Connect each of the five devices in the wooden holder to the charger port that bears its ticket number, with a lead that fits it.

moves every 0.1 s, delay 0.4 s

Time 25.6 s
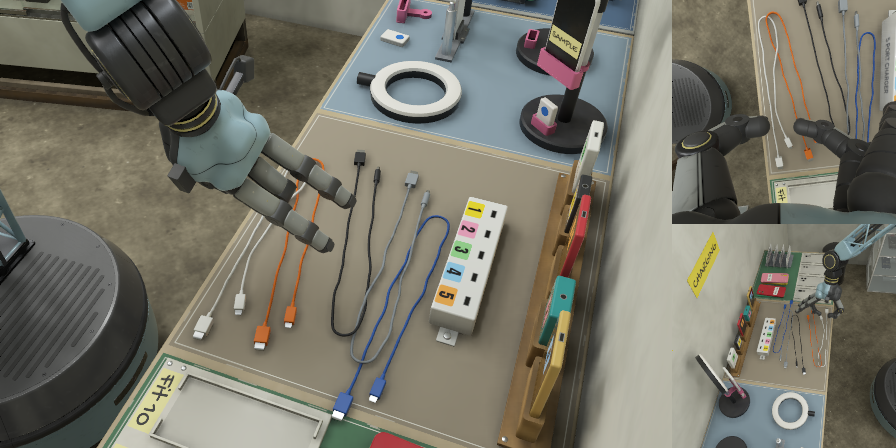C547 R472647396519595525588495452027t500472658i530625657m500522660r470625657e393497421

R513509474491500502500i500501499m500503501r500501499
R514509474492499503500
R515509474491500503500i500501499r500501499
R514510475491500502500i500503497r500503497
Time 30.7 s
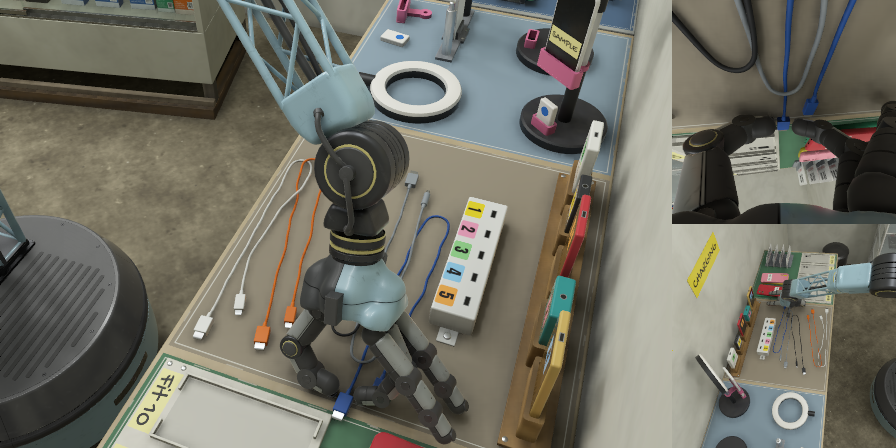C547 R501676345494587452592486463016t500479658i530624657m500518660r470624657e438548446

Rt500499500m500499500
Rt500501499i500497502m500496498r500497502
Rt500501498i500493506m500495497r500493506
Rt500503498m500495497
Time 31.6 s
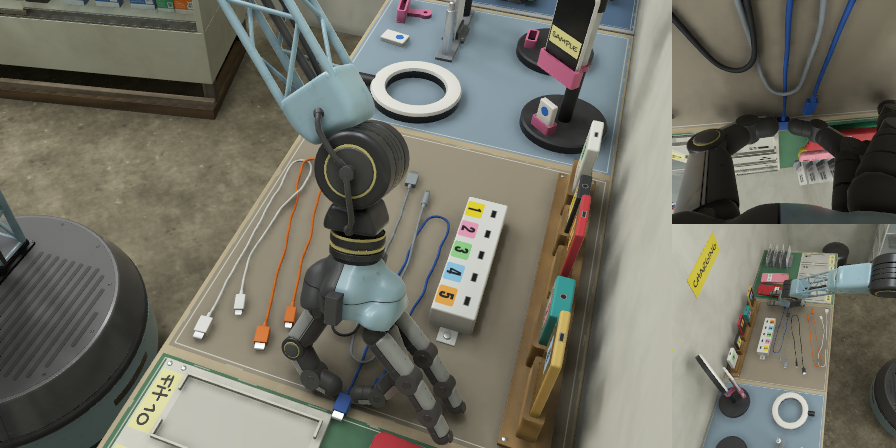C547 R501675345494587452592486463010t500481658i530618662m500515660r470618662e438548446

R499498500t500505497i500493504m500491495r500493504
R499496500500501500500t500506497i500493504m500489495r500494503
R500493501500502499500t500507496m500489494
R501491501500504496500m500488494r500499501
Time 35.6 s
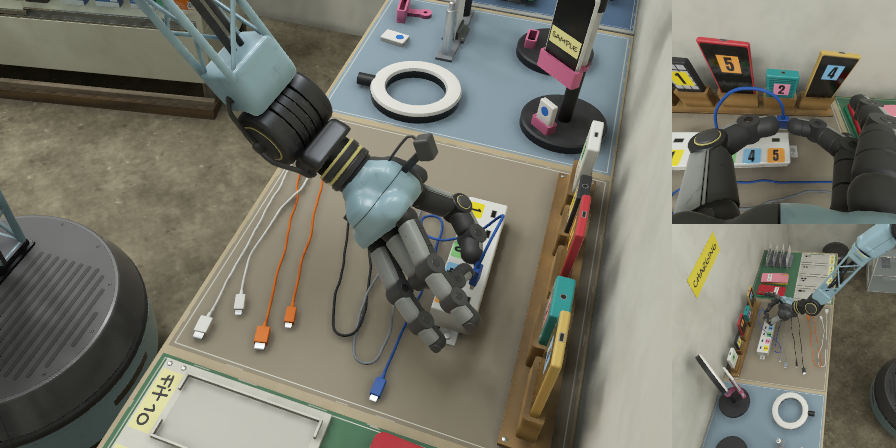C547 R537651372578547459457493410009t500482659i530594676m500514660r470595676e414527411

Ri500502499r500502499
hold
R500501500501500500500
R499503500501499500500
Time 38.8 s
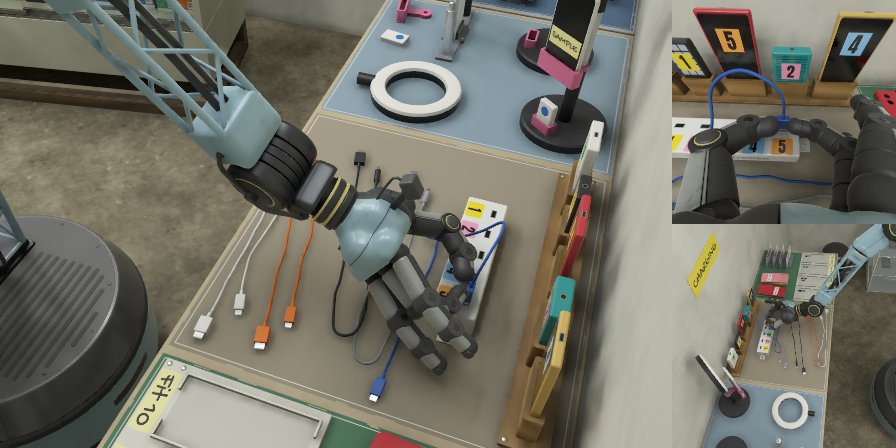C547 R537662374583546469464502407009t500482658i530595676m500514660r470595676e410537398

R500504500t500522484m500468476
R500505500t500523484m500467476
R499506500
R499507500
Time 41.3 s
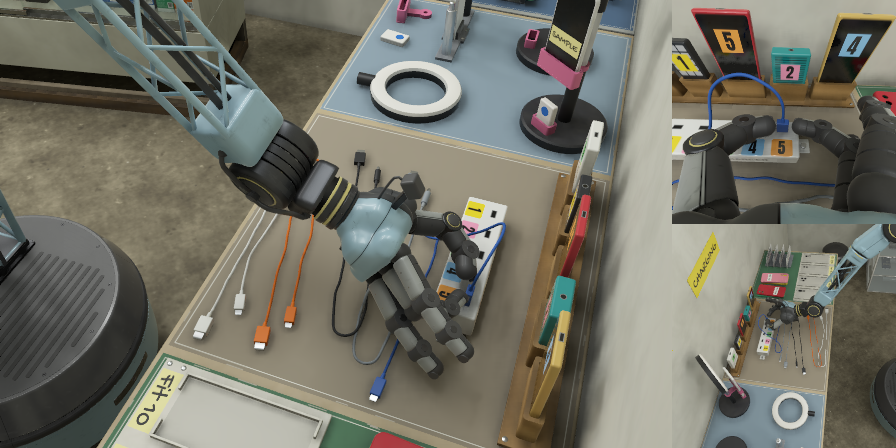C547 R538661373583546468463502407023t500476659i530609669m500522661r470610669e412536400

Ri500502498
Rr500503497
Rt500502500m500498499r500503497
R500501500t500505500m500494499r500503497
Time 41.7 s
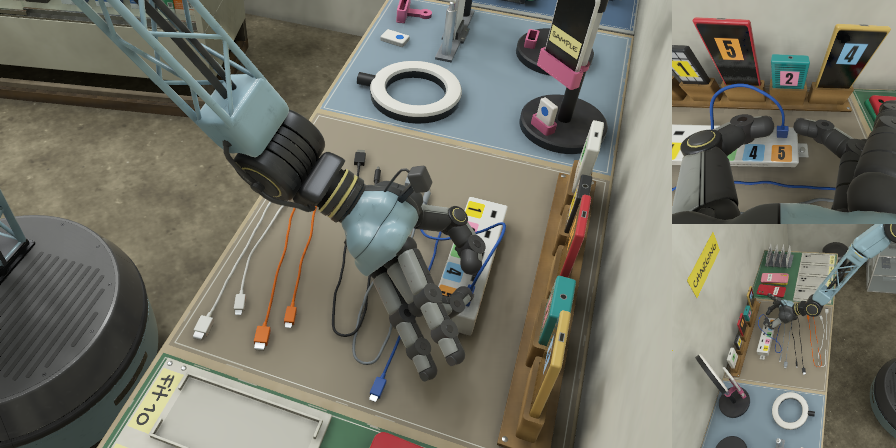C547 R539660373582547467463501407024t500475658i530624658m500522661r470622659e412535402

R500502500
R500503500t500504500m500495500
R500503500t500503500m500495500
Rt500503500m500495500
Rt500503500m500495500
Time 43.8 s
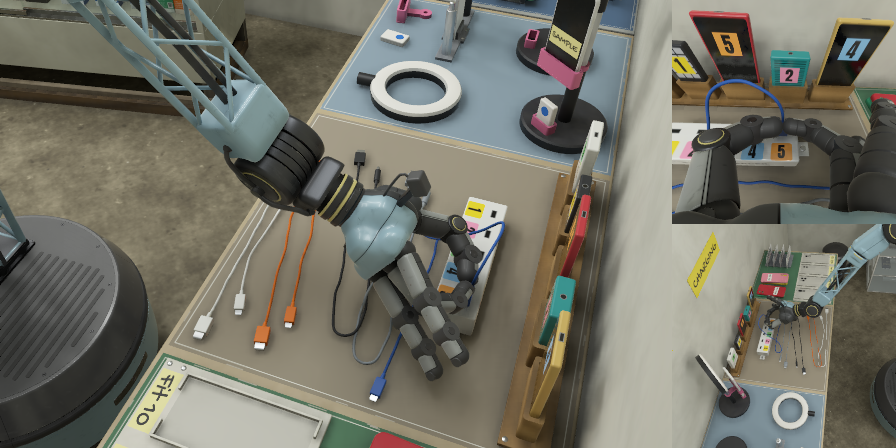C547 R538661373582546467462500407000t500486657i530613667m500508660r470608670e413536401

R500502500500500501500
R501502500
hold
hold
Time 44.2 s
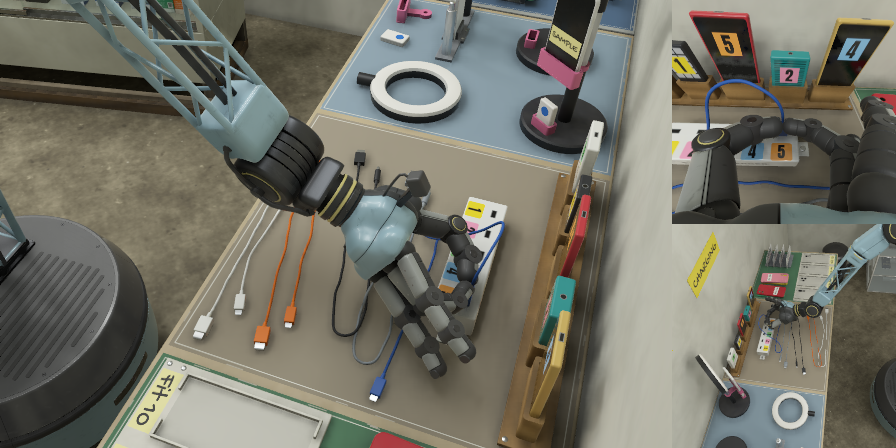C547 R538661373582546467462501407000t500486657i530603673m500508660r470603673e413536401

hold
R500500500
hold
hold
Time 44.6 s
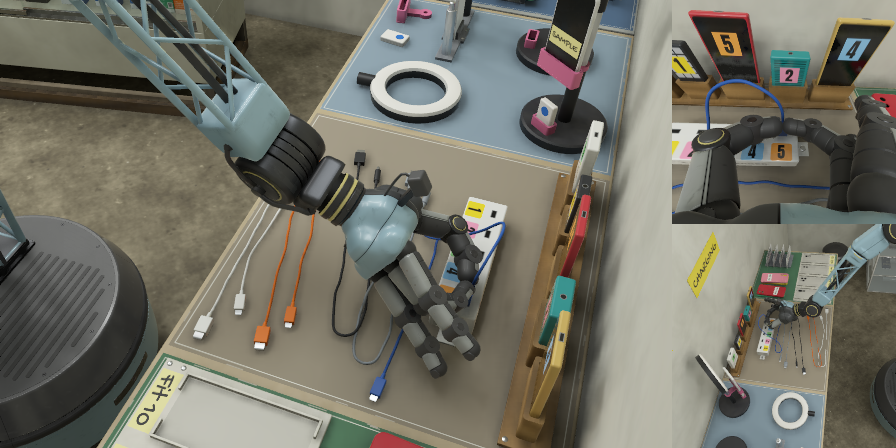C547 R538661373582547467462500407000t500486657i530600675m500508660r470603673e413536402

hold
Rr500506496
Rt500508495i500503498m500485491
Rt500503498i500512492m500495496r500513491
Rt500497500i500519487m500505499r500519486
Rt500495501m500508500
Rt500494501i500514489m500510501r500510492
Rt500494501i500509493m500506501r500505496
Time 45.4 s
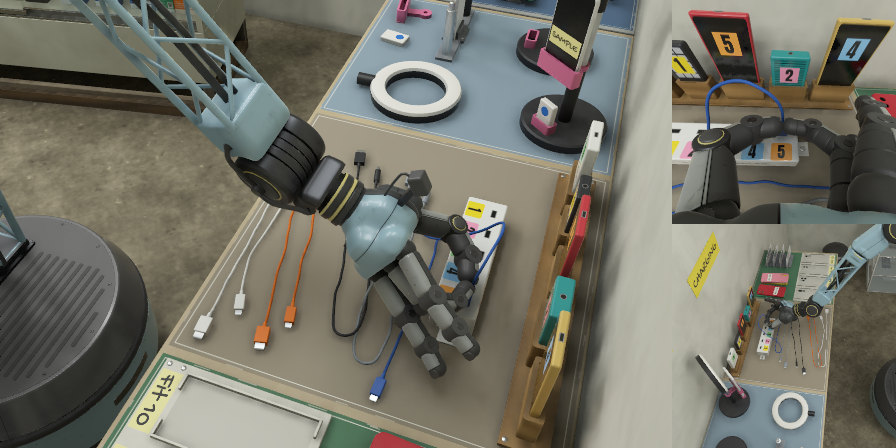C547 R538661373582547467462500407000t500486657i530606671m500508660r470609670e413536402

Rm500502500r500504496
hold
Rr500504497
Rt500501500r500505496
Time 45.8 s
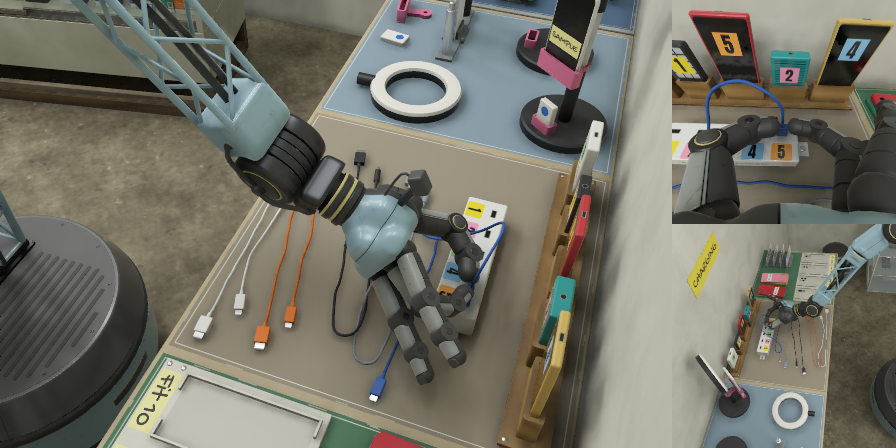C547 R539661373582547467462500407012t500482658i530622659m500517660r470622660e413536402

Rr500503497
Rt500502500
Rt500501500m500501500
R498499501t500496500m500504500r500503497
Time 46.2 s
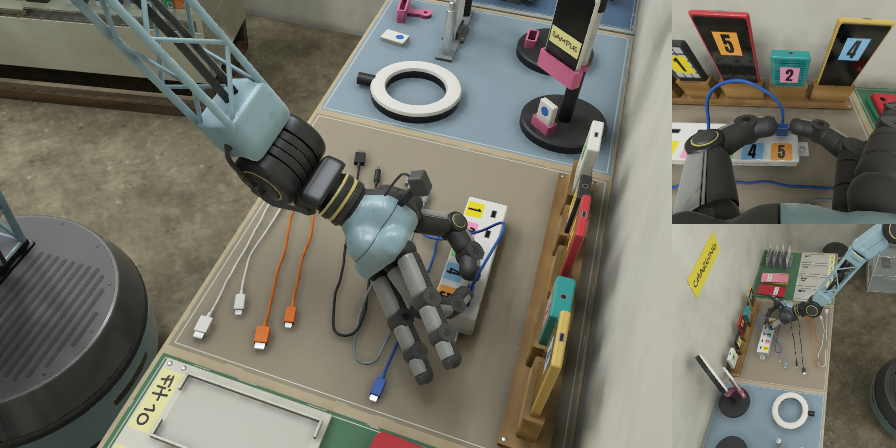C547 R539661373582547467462500407014t500479658i530625657m500517660r470624658e413536402

R495497502m500505500
R492494502499498502500
R489490503497496505500m500502500
R487486503495494508500
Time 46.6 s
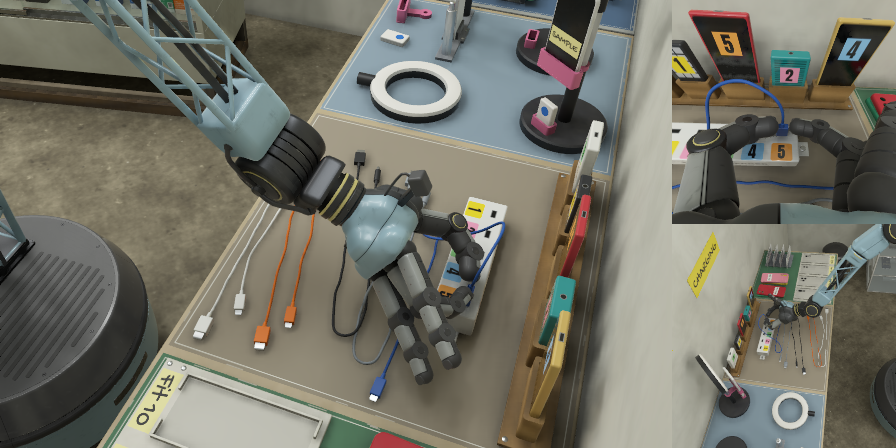C547 R538661373582547467462500407014t500480658i530625657m500518660r470622660e413536402

R487484504493492510500
R486483502492491512500
R485483501492490514500
R483481501492489514500
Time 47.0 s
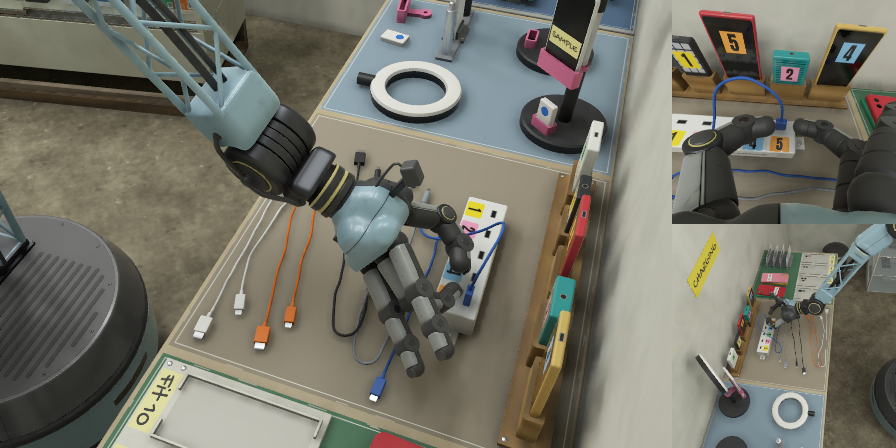C547 R534657374580551469467494406022t500477658i530625657m500522660r470622659e410529404

R482481499492490514500
R481482498492490514500
R481483500492490514500
R479485498492490514500
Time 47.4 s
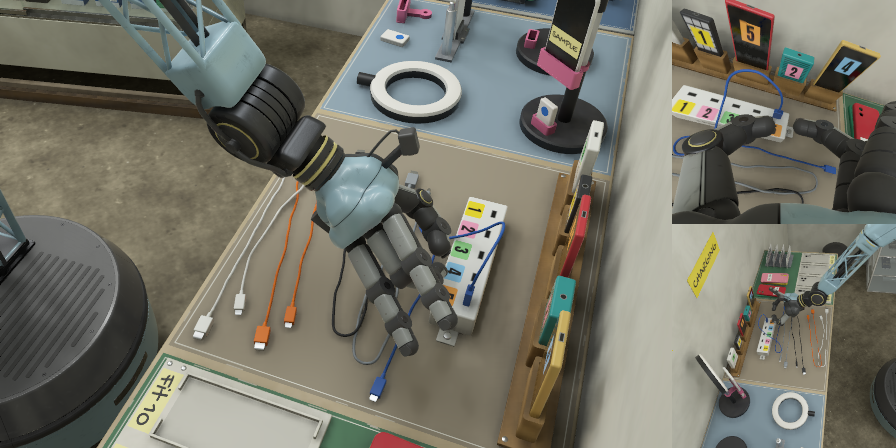C547 R527650375574562474484478404022t500477658i530625657m500522660r470622659e406517411

R478486497493489514500
R477489497493489513500
R476491496492489513500
R477494497492489513500
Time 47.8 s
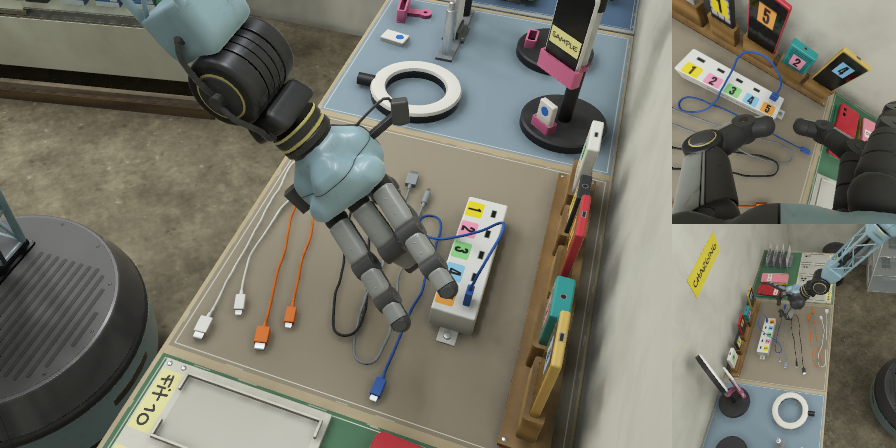C547 R519643375564573476504466406022t500477658i530625657m500522660r470622659e401506418

R477496497492488513500
R475500496492488513500
R475504495492488513500
R476507496492489512500
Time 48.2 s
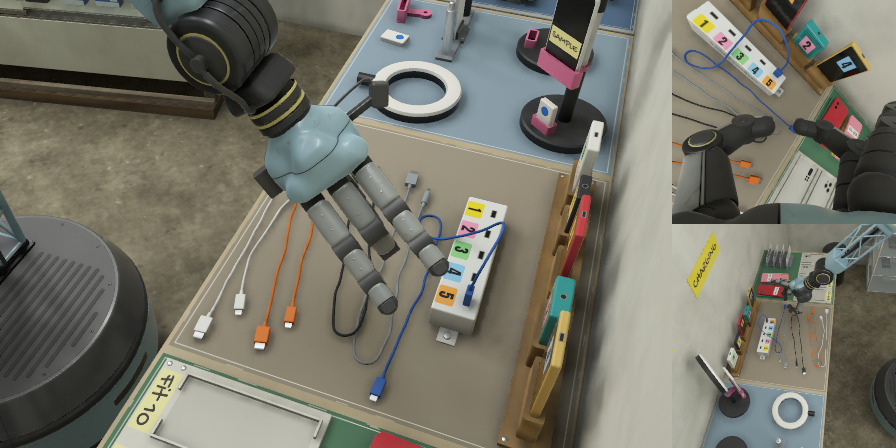C547 R508639374553581477526458413022t500477658i530625657m500522660r470622659e397500422

R477509496492489512500
R477512496492489513500
R478516496492488513500
R478519496492489513500
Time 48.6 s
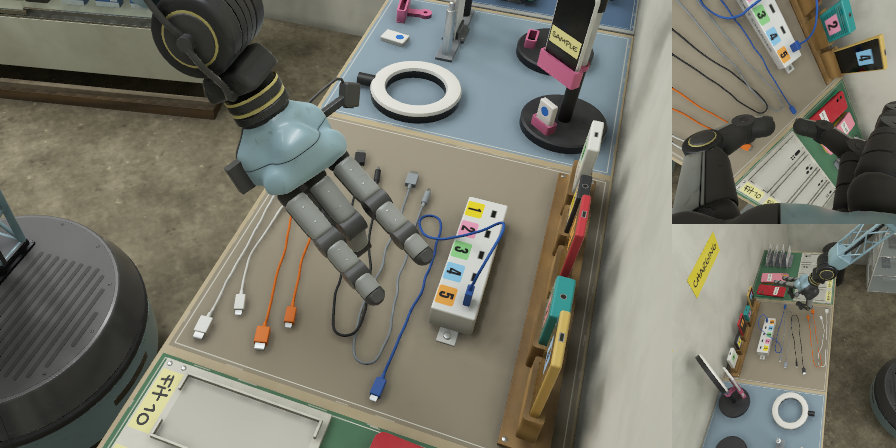C547 R496641372541588476551456426022t500477658i530625657m500522660r470622659e395497424

R480520497492489512500
R481521497492489512500e515509510
R482523497492489512500e517511512
R484524498491488512500e521513516
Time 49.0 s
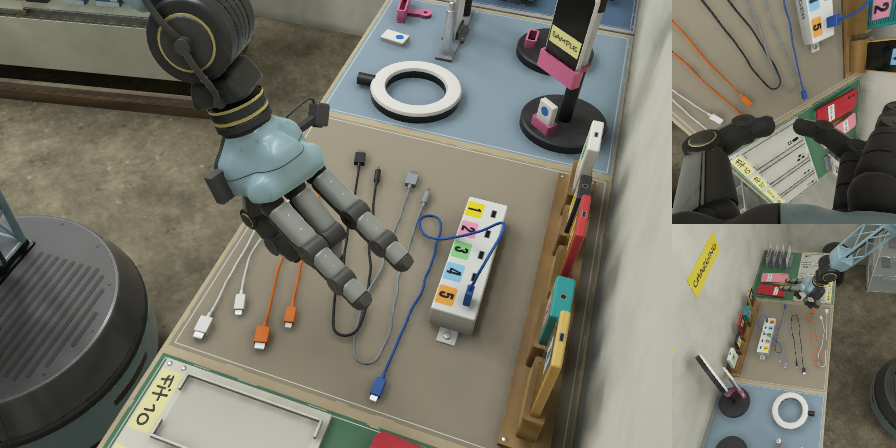C547 R487647370530591472569459440022t500477658i530625657m500522660r470622659e398498427

R487523499491488512500e523515519
R488522499491489513500e524517521
R490521498491489512500
R493518499492489511500
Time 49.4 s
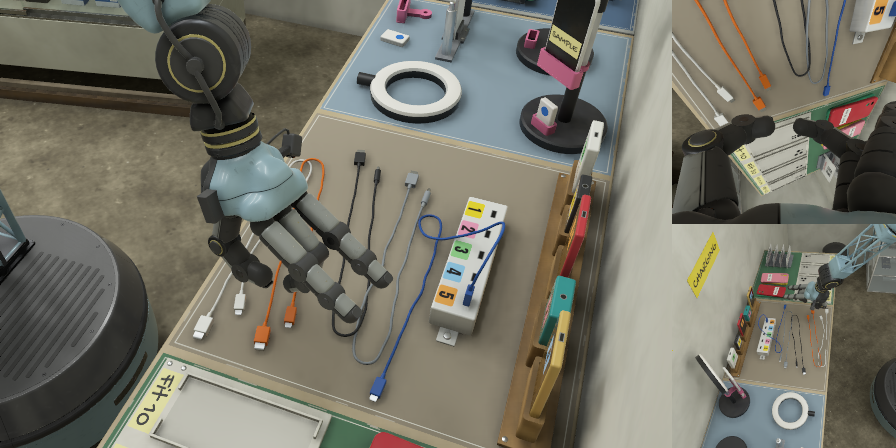C547 R480657369519592465584467458022t500477658i530625657m500522660r470622659e405503432

R495514500492491510500
R497510500494493508500
R499506501496495506500
hold
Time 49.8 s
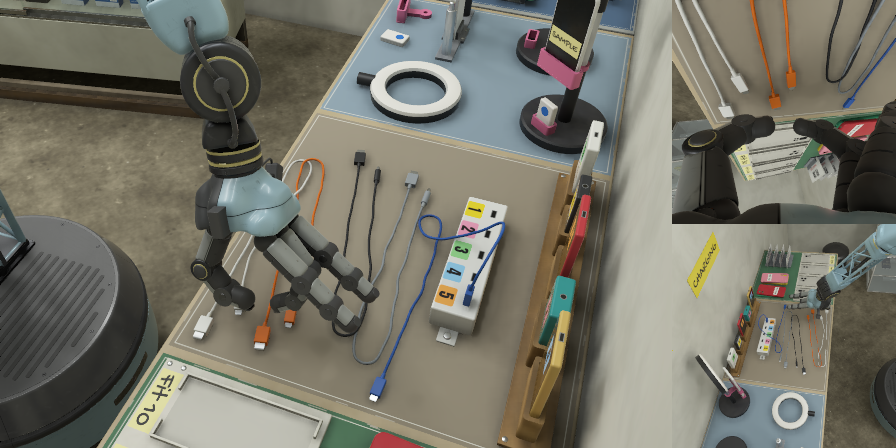C547 R475666368510590457595479477022t500477658i530625657m500522660r470622659e415509440

R500500500499499501500
R500500500499500500500
R500500500
hold
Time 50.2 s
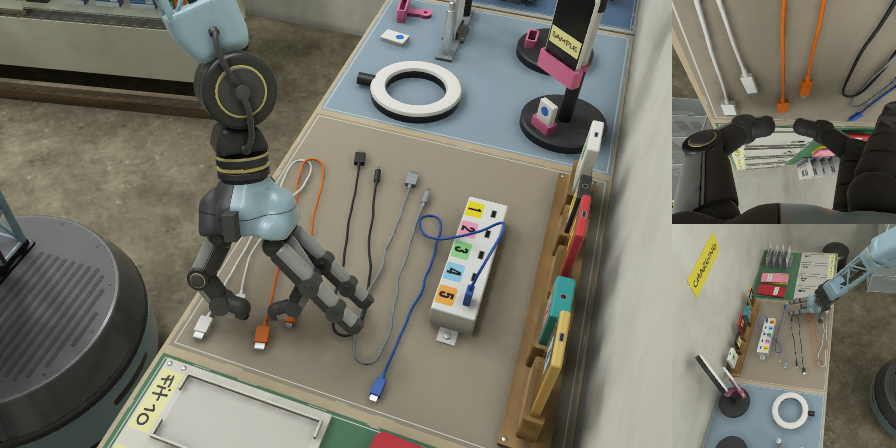C547 R474669368505588452598486485022t500477658i530625657m500522660r470622659e419513444

R500501500
R500504500
R501506500500499500500
R501506501
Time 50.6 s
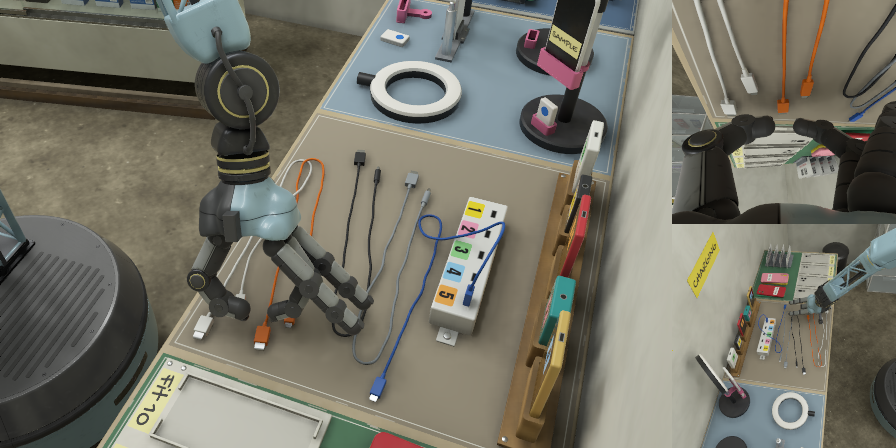C547 R474669368505587452598486485022t500477658i530625657m500522660r470622659e420514445

R500506501
R500506500
R500505499500499500500
R500505500
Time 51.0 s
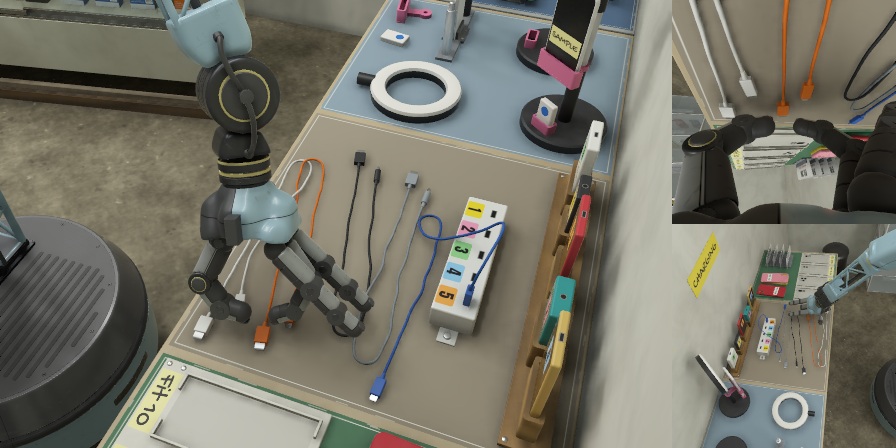C547 R475671369505587452598486486022t500477658i530625657m500522660r470622659e421515445

R500505500
R500506500
R500505499
R500505500
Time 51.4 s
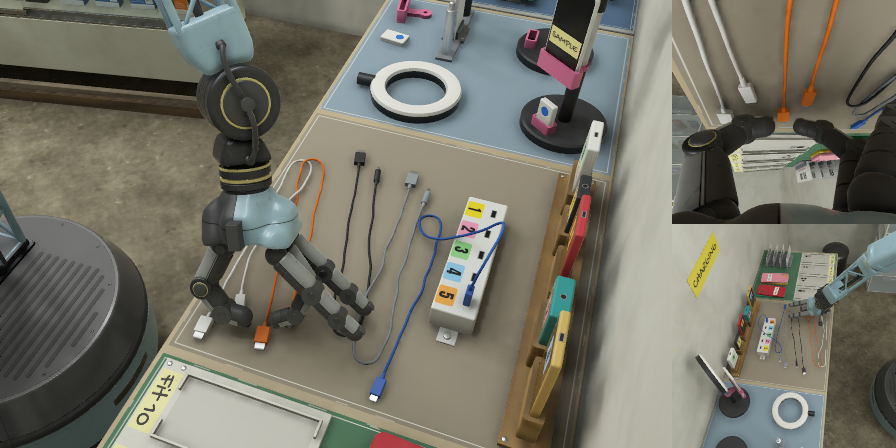C547 R475673369506587452598486487022t500477658i530625657m500522660r470622659e422517446

R500505500
R500506500
R500500500
hold
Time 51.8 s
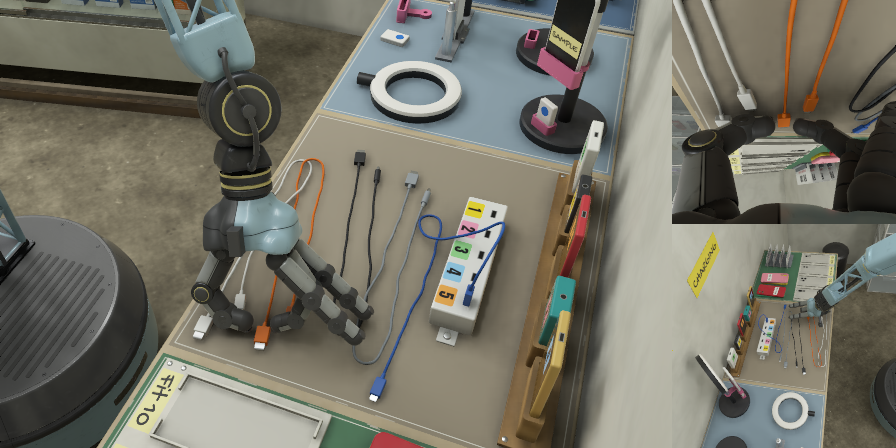C547 R475675368506587452598486487022t500477658i530625657m500522660r470622659e424519446

Rt500498501
hold
hold
Rt500499501
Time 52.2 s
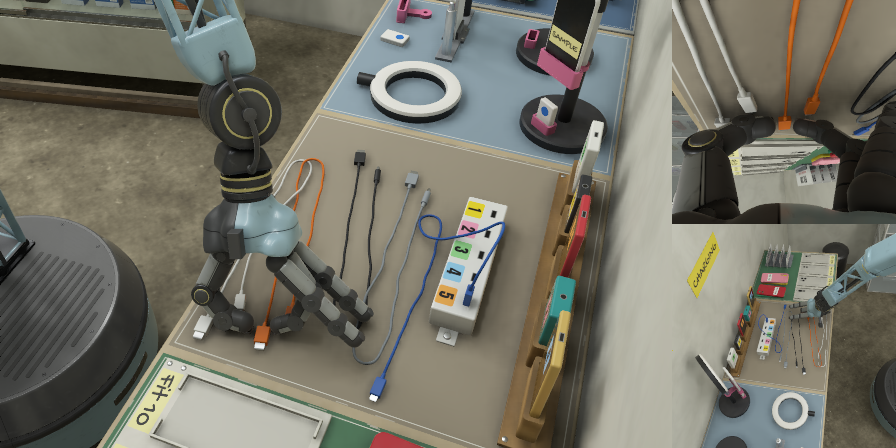C547 R475676368506587452598487487021t500477657i530625657m500522660r470622659e424519446

Rt500501501m500499500r500503498
Rt500504501m500495500
Rt500505501
R501500500t500504500m500495500
Rt500504500m500495500
Rt500503500m500495500
Rt500500499m500499500
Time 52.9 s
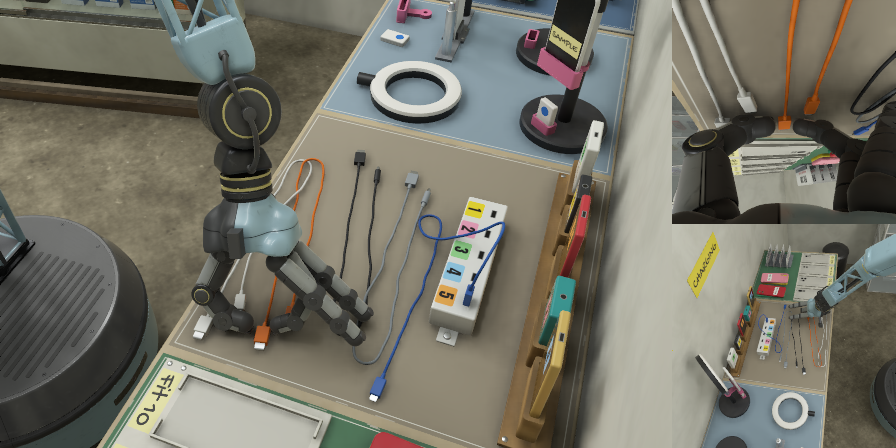C547 R475676369506587452598486487018t500478658i530625657m500519660r470624658e424519446

Rt500500499i500499501m500497498r500499501
Rt500501498i500496503m500495497r500494505
Rt500503498i500495505m500494497r500493506
Ri500495505r500492506
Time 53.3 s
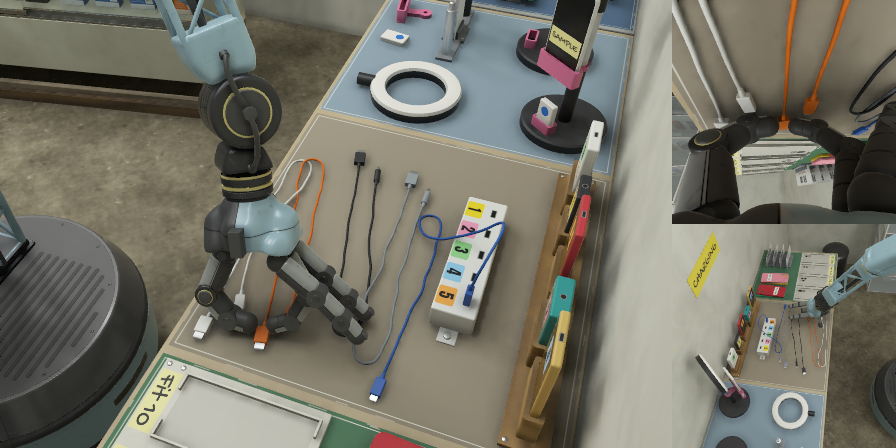C547 R475676369506587452598486487011t500482658i530625657m500515661r470625657e424519446

Rt500503499i500492506r500492506
Rm500495498r500492506
Rr500492505
Ri500497502m500494498r500492505
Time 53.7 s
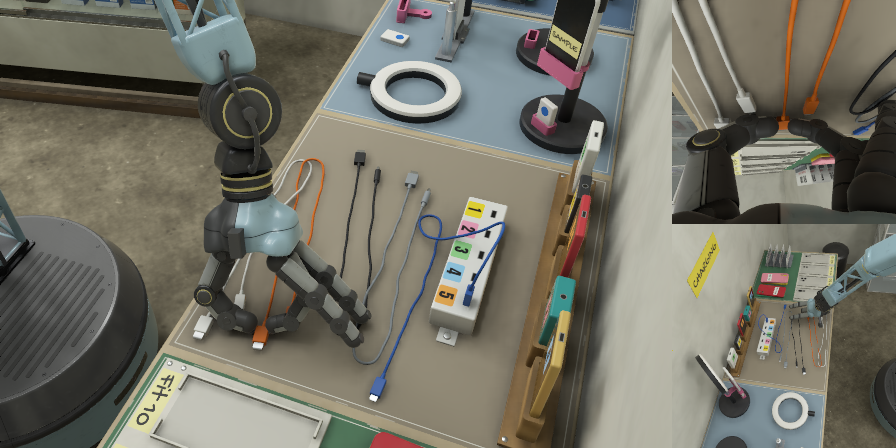C547 R475676369506587452598486487010t500481657i530620661m500515660r470618662e424519446

Rt500504498i500497502m500493497r500492505
Rt500505498i500496503m500492496r500492505
Rm500491495r500492505
Rt500506497m500490495r500493504
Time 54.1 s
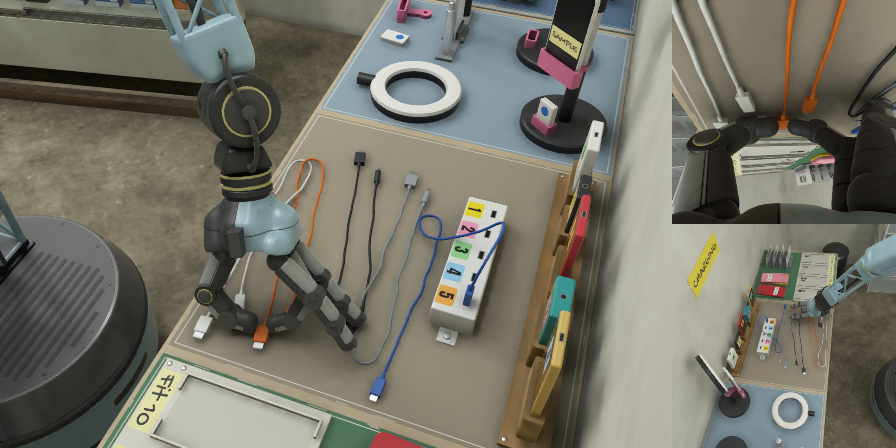C547 R475675369507587452598485487010t500481658i530613667m500514660r470608669e424519446

Rt500507497i500496503
hold
Rm500488494r500499500
R499500499t500510495i500498501m500484491r500501499
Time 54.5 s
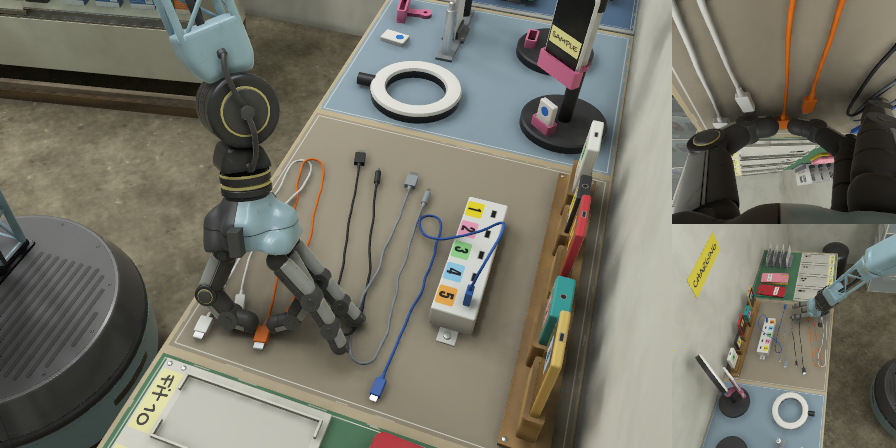C547 R475675369507587452598485487010t500481658i530612668m500514660r470599675e424519447

R499498499i500499500r500504498
R499495500501502500500t500511494m500483490r500505497
R500492500502504497500i500502499m500482490r500504498
R502489500504506494500t500512493m500481489
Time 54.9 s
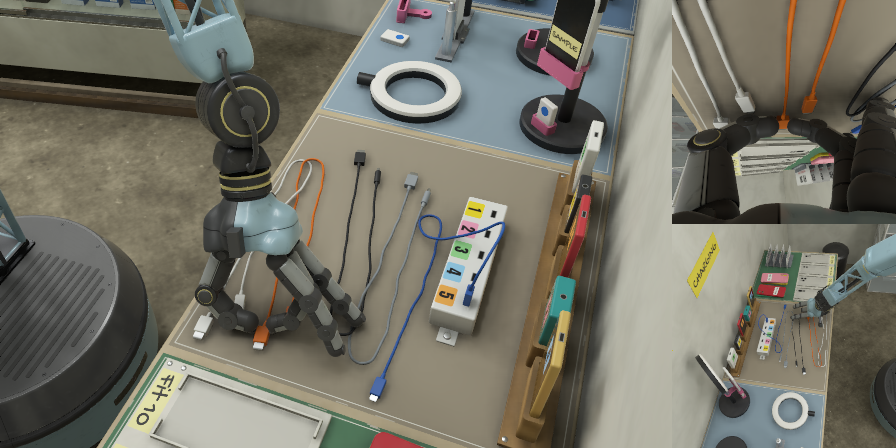C547 R475675368507587452598485487009t500482658i530611668m500514661r470597675e424519446

R504487500506508491500t500511494i500503498m500483490r500498501
R507486501508510488500t500508495i500500499m500487493r500494503
R509487502509511487500
R513485503509511487500t500509495r500496502
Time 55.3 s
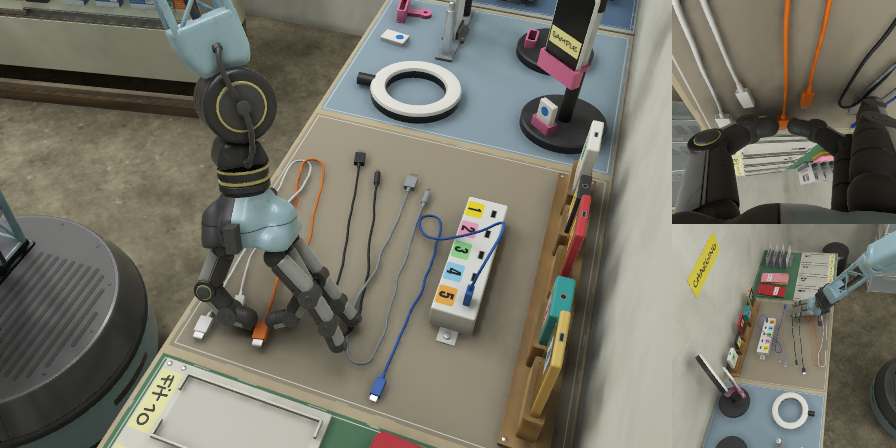C547 R476671369509589455596480480009t500482659i530609669m500514661r470602673e421515444

R516484503509511487500i500503498m500486492r500497501
R519482503509511487500m500487493
R520482504509511486500
R522481505509511486500
